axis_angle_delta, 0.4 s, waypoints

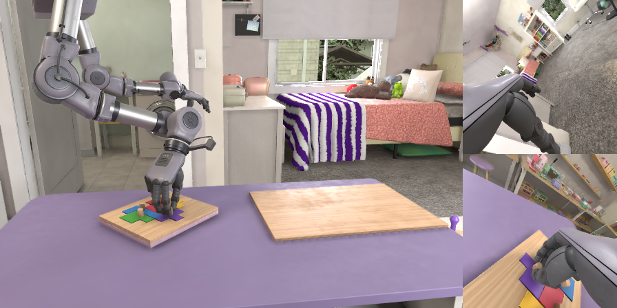R 151 -456 41, -1 1 -100, -79 -61 0, 11, tips 15 34 124, 22 60 125, 5 60 124, -12 43 56, -28 40 51. L 549 341 126, 23 27 -94, -96 -12 -26, 96, tips 15 12 123, 26 -105 124, 5 -106 125, -16 -106 122, -40 -102 103. Base. Camera -95 -1271 413, 44 86 -27, 89 -46 -1

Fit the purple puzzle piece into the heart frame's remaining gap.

right position: 0.0 -0.1 2.1; rotation: 0.02 0.01 1.00 1.0; gripper: 3.3; thumb: 0.0 -1.3 0.0; index: 0.1 1.3 0.0; middle: 0.0 1.3 0.1; ring: 0.0 -0.1 0.5; little: 0.1 -0.3 0.5
base: 0.0 0.0 0.0
